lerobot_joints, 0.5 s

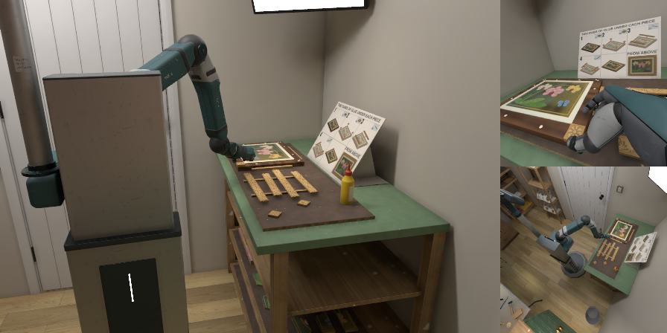R joints 48 58 109 -45 62, 506 -440 64, 75 -4 -66, -5 -100 1, 34, tips 15 15 124, 15 83 125, 7 43 74. Torso joints 691. Base. Camera -1010 -102 562, 92 -22 -32, -24 -97 -1
{"j1.pos": 48.0, "j2.pos": 57.6, "j3.pos": 108.7, "j4.pos": -45.0, "j5.pos": 61.7, "grip.pos": 35, "thumb_x.pos": 15.0, "thumb_y.pos": 14.8, "thumb_z.pos": 124.2, "index_x.pos": 15.0, "index_y.pos": 83.4, "index_z.pos": 125.1, "middle_x.pos": 6.6, "middle_y.pos": 43.4, "middle_z.pos": 73.6, "t1.pos": 691.2, "forward.pos": 0.0, "left.pos": 0.0, "turn_left.pos": 0.0}

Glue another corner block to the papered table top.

{"j1.pos": 61.2, "j2.pos": 51.1, "j3.pos": 118.8, "j4.pos": -45.7, "j5.pos": 58.2, "grip.pos": 32, "thumb_x.pos": 15.0, "thumb_y.pos": 14.7, "thumb_z.pos": 124.2, "index_x.pos": 15.0, "index_y.pos": 79.2, "index_z.pos": 125.3, "middle_x.pos": 6.6, "middle_y.pos": 43.4, "middle_z.pos": 73.7, "t1.pos": 691.2, "forward.pos": -0.1, "left.pos": 0.0, "turn_left.pos": 0.0}
